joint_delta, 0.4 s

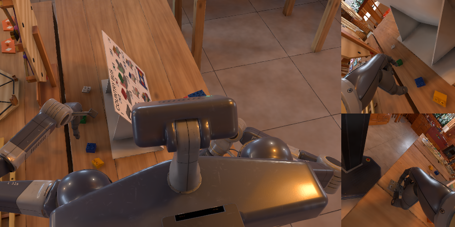R joints 77 58 -106 122 86 -75 -58, 269 -127 20, 0 0 -100, -22 97 0, 15, tips 18 25 107, 19 66 108, 6 43 66, -10 40 59, -21 40 54. L joints 65 90 -95 103 68 -53 35, 523 258 112, 0 0 -100, -98 18 0, 48, tips 15 -3 124, 15 -90 125, 6 -43 74, -10 -40 66, -21 -39 59. Torso joints 486. Base. Camera -319 101 1129, 63 -13 -77, -21 -98 0

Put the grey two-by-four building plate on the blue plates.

R412581684479640423548485t500513494i502486494m500500497r500501498l500501498 L500500500500500500500501t500500500i500500500m500500499r500500500l501500499 B500500500
